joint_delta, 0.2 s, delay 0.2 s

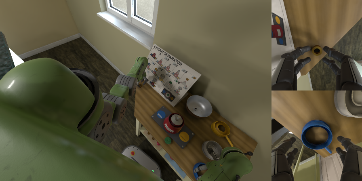R joints 15 -33 40 95 112 143 154, 297 -308 825, -18 -16 -97, 65 -76 0, 115, tips 18 -66 146, 18 65 147, -18 65 147, -18 -65 147. L joints 19 35 23 21 29 -95 -10, 600 381 798, -1 0 -100, -95 32 0, 35, tips 18 25 146, 18 -25 147, -18 -25 146, -18 25 146. Torso joints 754. Base. Camera 89 44 1589, 44 34 -83, 61 -79 0

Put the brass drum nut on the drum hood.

R500500500500500500500500t500501500i500500500m500500500r500500500 L499543428486474562477497t500498500i500503500m500502500r500498500 B500500500
